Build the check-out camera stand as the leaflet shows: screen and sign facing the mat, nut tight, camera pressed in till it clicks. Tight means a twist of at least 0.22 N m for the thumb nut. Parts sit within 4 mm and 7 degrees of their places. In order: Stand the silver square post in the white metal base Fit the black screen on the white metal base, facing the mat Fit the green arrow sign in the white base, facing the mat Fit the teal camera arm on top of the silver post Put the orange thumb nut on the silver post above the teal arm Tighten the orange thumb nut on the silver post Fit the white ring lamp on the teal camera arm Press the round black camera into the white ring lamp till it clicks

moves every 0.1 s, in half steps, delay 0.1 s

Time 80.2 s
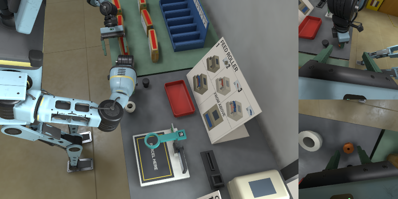C559 R473777431500600500441500581053e463708356 L459735459516559421402502482093e398674552

R500514500
hold
hold
R500500500500500500460
R500500500500500500460
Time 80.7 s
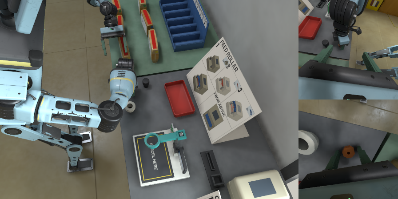C559 R473780431500600500440500580051e463709356 L459735459516559421402502482093e398674552

R500500500500500500460
R500500500500500500490
R500496500500500500490
R503478498500500500490
R508460491500502500500
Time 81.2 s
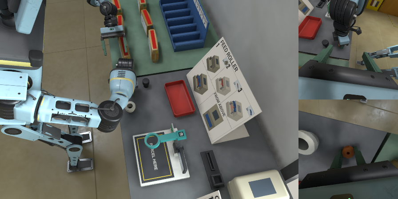C559 R473779431500600500440500580035e463708356 L459735459516559421402502482093e398674552

R519446472500508500500
R531442453500512500500
R543440438500516500500
R545442431500518500500
R550440430500518500500
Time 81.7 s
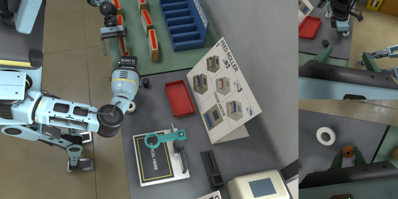C559 R480765422500600500447500585035e465701346 L459735459516559421402502482093e398674552

R548442432498518501500
R547442430498518501500
R547442430500518500500
R548442429500518500500
R550442430500518500500
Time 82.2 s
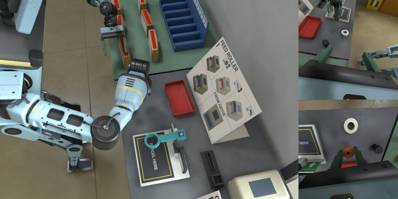C559 R494747400500600500464500593035e465690328 L459735459516559421402502482093e398674552

R548442432500518500500
R548442429500518500500
R548442429500518500500
R547442430500518500500
R548442432500518500500
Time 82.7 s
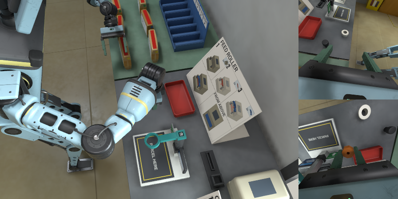C559 R508731381500600500481500598035e462682318 L459735459516559421402502482093e398674552

R548444432500518500500
R550446428500518500500
R550452425499520498500
R554462422497520500500
R554472422500518500500
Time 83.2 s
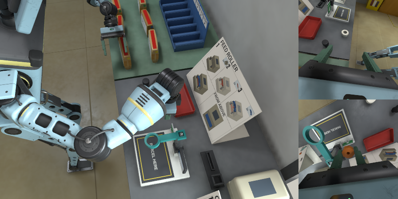C559 R522717361500600500499500600035e461675316 L459735459516559421402502482093e398674552

R550484428500516500500
R541494439499512498500
R527510463499508498500
R513520485
R505516496
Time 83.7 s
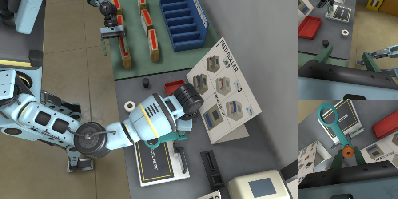C559 R533715346500600500511499599035e462674318 L459735459516559421402502482093e398674552

hold
hold
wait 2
R500502500
R502508499
R502510499
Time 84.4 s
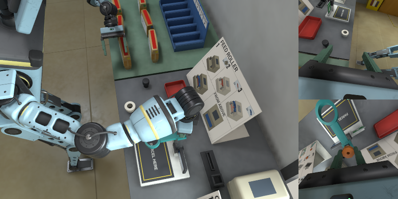C559 R533717346500600500511500599035e462674318 L459735459516559421402502482093e398674552

R502512499
R502510499498500501500
R502510499
R500510500
R500512500
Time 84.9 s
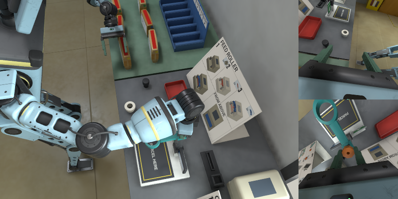C559 R534720345500600500511500599035e462675318 L459735459516559421402502482093e398674552

R500500500
hold
hold
hold
hold
hold
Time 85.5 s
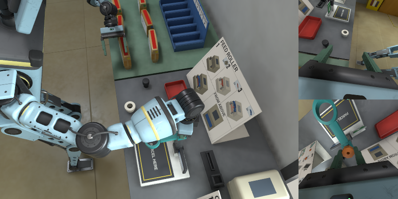C559 R533720346500600500511501599035e462675318 L459735459516559421402502482093e398674552

R499500498
R499498498
R499494498502500499500
hold
hold
R500504500
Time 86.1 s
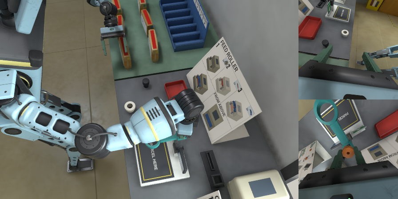C559 R533719345500600500511500599035e462675317 L459735459516559421402502482093e398674552

R500508500
R500510500
R500512500
R500512500
R500512500
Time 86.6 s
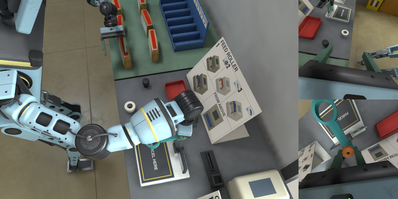C559 R533722345500600500511500599035e462676317 L459735459516559421402502482093e398674552

hold
R500500500
R502500499
hold
hold
hold
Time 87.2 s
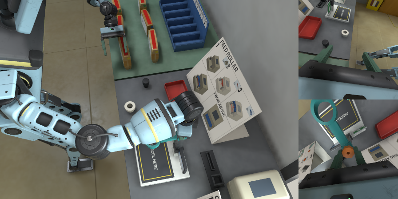C559 R533722345500600500510500599035e462677317 L459735459516559421402502482093e398674552

hold
R502500499500506500500
R502500499500528500500
R502500499500554500500
R500502500500580500500
R500502500500598500500
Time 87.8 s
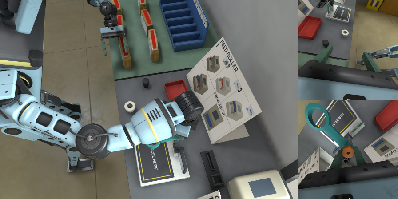C559 R533722345500600500547500588035e462677317 L459735459516559421402502482093e398674552

R502502499501606502500
R502502499501610502500
R502502499500608500500
R502502499500608500500
R502502499500608500500
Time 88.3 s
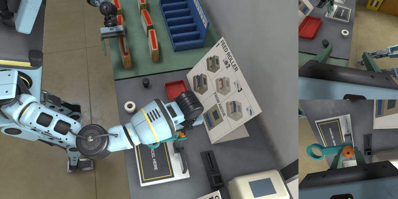C559 R533722345500600500599500516035e462678318 L459735459516559421402502482093e398674552

R502502499500608500500
R502502499500610500500
R502502499500610500500
R502502499500608500500
R502502499500608500500
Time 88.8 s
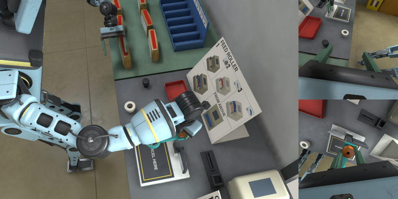C559 R533722345500600500556501417035e462679318 L459735459516559421402502482093e398674552

R502502499500608500500
R502502499500610500500
R500502497500608500500
R500502497500608500500
R500502497501608502500
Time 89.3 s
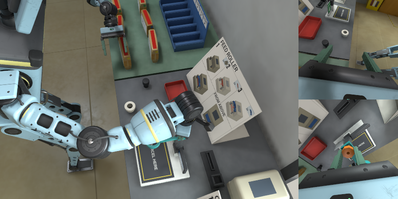C559 R533722345500600500458500409035e462680318 L459735459516559421402502482093e398674552

R500502497501608502500
R500502497501610502500
R500502497501610502500
R500502497501608502500
R500502497498608501500
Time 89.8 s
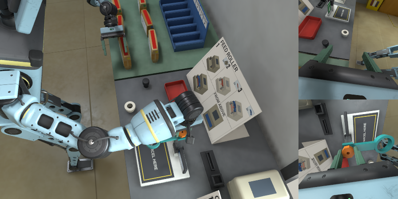C559 R533722345500600501401500489035e462681318 L459735459516559421402502482093e398674552

R500502497498608501500
R500502497500606500500
R500502497500590500500
R500502497501568502500
R500502497500538500500
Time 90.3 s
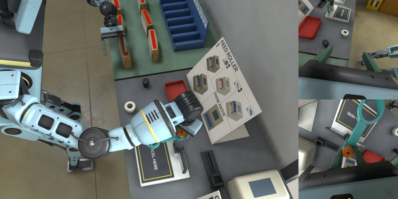C559 R533722345500600501428500569035e462683319 L459735459516559421402502482093e398674552

hold
R500502497500502500500
hold
R500502497500500500516
hold
hold
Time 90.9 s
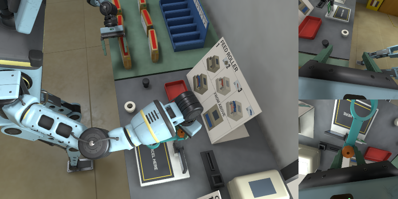C559 R533722345500600501432500574035e462683319 L459735459516559421402502482093e398674552

hold
R500500500500494500500
R500500500500472500500
R500500500500446500500
R500500500500420500500
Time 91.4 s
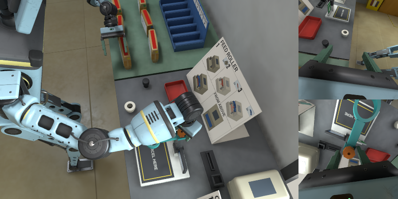C559 R533722345500600501426500567051e462683319 L459735459516559421402502482093e398674552

R501500502499400498500
R501500502500392497500
R500500500502390499500
R500500500500390500500
R500500500499390498500
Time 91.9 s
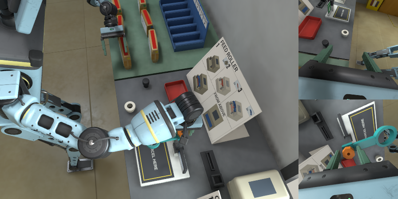C559 R533722345500600501404500472051e462681319 L459735459516559421402502482093e398674552

R500500500500390497500
R500498500502392499500
R500500500499392498500
R500500500499390498500
R500500500502390499500
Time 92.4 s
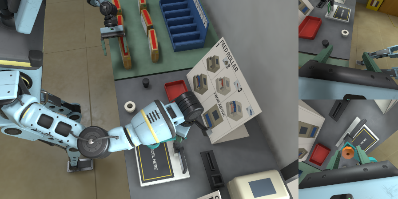C559 R533722345500600500466500406051e462680318 L459735459516559421402502482093e398674552

R500500500502390499500
R500500500499390498500
R500500500499390498500
R500500500502390499500
R500500500502390499500
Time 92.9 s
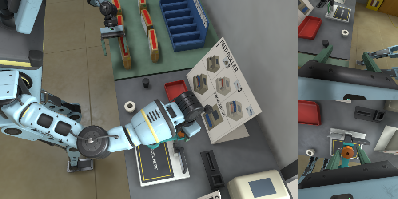C559 R533722345500600500564500423051e462679318 L459735459516559421402502482093e398674552

R500500500499390498500
R500500500499390498500
R500498500500390500500
R500500500500390500500
R501500502502390499500
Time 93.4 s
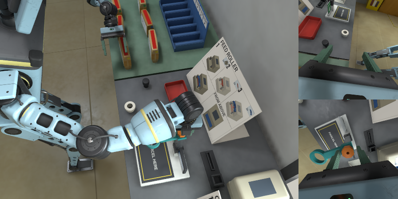C559 R533722345500600500596500528051e462678318 L459735459516559421402502482093e398674552

R500500500502392499500
R500500500499390498500
R500500500499394498500
R500500500500410500500
R500500500500432500500
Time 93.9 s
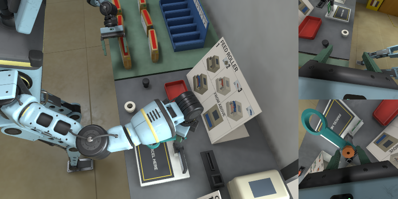C559 R533722345500600500528500596051e462677317 L459735459516559421402502482093e398674552

R500500500500462500500
R500500500
R500500500500498500500
R500500500500500500460
R500500500500500500460
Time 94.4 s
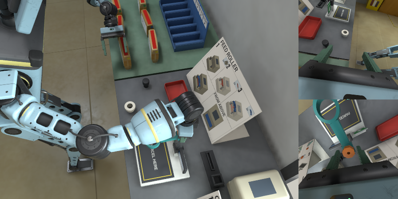C559 R533722345500600500503500600051e462677318 L459735459516559421402502482093e398674552

R500500500500500500460
R499500498500502500465
hold
R502500499500500500500
hold
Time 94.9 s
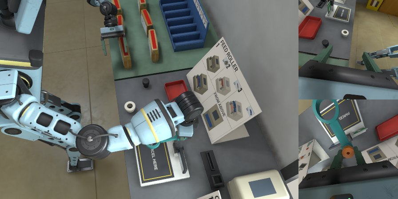C559 R533722345500600500504500600035e462677318 L459735459516559421402502482093e398674552

hold
R499500498500526500500
R499500498500556500500
R499500498500582500500
R502500499500600500500
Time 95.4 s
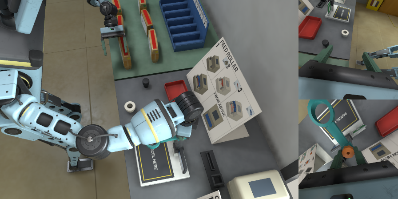C559 R533722345500600500532500595035e462678317 L459735459516559421402502482093e398674552

R502500499501610502500
R500500500500610500500
R500500500498610501500
R502500499501610502500
R500500500500610500500e500494497
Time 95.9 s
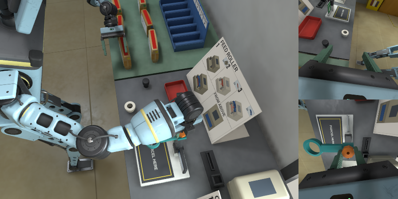C559 R533722345500600500598500521035e462679318 L459735459516559421402502482093e398674552

R500500500500610500500
R502500499500608500500
R502500499500608500500
R502500499500610500500
R502500499500610500500
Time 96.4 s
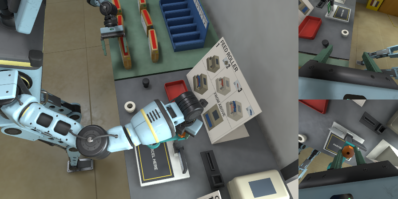C559 R533722345500600501568501426035e462678317 L459735459516559421402502482093e398674552

R502500499500610500500
R502500499500610500500
R502502499500612500500
R502502499500612500500
R502502499500610500500
